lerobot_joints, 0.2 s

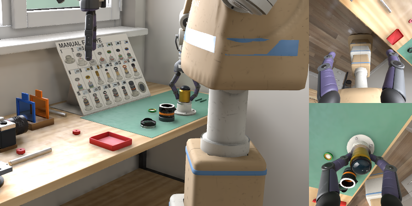R joints 27 102 -107 86 -11 14 -78, 30 -673 65, 0 0 -100, -95 31 0, 39, tips 0 -27 146, 0 28 146. L joints 124 -13 -105 78 -74 36 -87, 347 -13 351, 0 0 -100, 0 -100 0, 126, tips 0 75 146, 0 -74 147. Torso joints 575. Base. Camera 260 1179 546, -6 -96 -26, -100 5 3
{"right_j1.pos": 27.5, "right_j2.pos": 101.9, "right_j3.pos": -106.6, "right_j4.pos": 85.9, "right_j5.pos": -11.0, "right_j6.pos": 14.4, "right_j7.pos": -78.3, "right_grip.pos": 31, "right_thumb_x.pos": 0.0, "right_thumb_y.pos": -27.4, "right_thumb_z.pos": 145.5, "right_index_x.pos": 0.0, "right_index_y.pos": 27.7, "right_index_z.pos": 146.0, "left_j1.pos": 123.6, "left_j2.pos": -13.4, "left_j3.pos": -104.6, "left_j4.pos": 78.4, "left_j5.pos": -74.1, "left_j6.pos": 36.0, "left_j7.pos": -87.2, "left_grip.pos": 100, "left_thumb_x.pos": 0.0, "left_thumb_y.pos": 74.6, "left_thumb_z.pos": 146.0, "left_index_x.pos": 0.0, "left_index_y.pos": -74.0, "left_index_z.pos": 146.6, "t1.pos": 574.6, "forward.pos": 0.0, "left.pos": 0.0, "turn_left.pos": 0.0}

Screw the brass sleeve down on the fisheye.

{"right_j1.pos": 30.9, "right_j2.pos": 102.2, "right_j3.pos": -108.4, "right_j4.pos": 85.8, "right_j5.pos": -12.7, "right_j6.pos": 14.3, "right_j7.pos": -50.6, "right_grip.pos": 19, "right_thumb_x.pos": 0.0, "right_thumb_y.pos": -19.5, "right_thumb_z.pos": 143.5, "right_index_x.pos": 0.0, "right_index_y.pos": 14.9, "right_index_z.pos": 142.7, "left_j1.pos": 123.6, "left_j2.pos": -13.4, "left_j3.pos": -104.6, "left_j4.pos": 78.5, "left_j5.pos": -74.1, "left_j6.pos": 35.9, "left_j7.pos": -87.2, "left_grip.pos": 100, "left_thumb_x.pos": 0.0, "left_thumb_y.pos": 74.6, "left_thumb_z.pos": 146.0, "left_index_x.pos": 0.0, "left_index_y.pos": -74.0, "left_index_z.pos": 146.6, "t1.pos": 574.6, "forward.pos": 0.0, "left.pos": 0.0, "turn_left.pos": 0.0}
